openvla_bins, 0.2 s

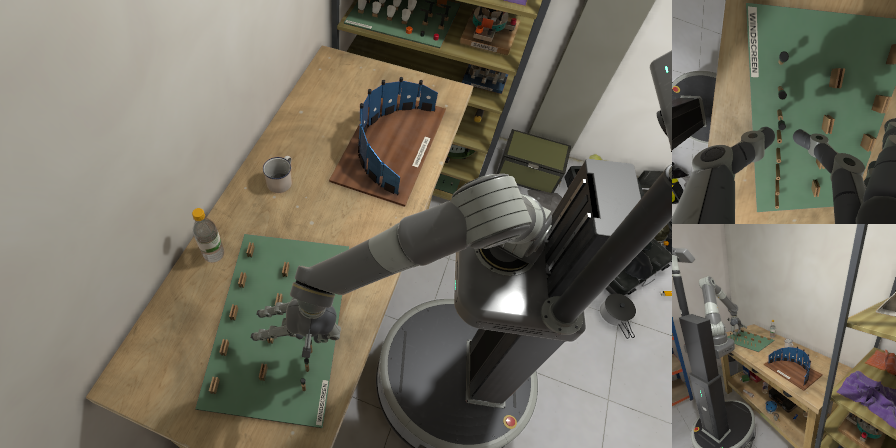R -67 273 1280, -9 53 84, -99 -17 1, 24, tips 0 -25 175, 30 125 157, 0 23 178, -30 124 157. Base. Camera 1338, 0 -55 -83

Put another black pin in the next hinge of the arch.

128 132 130 128 128 128 42 128 128 128 128 128 128 128 128 128 128 128 128 128 128 128
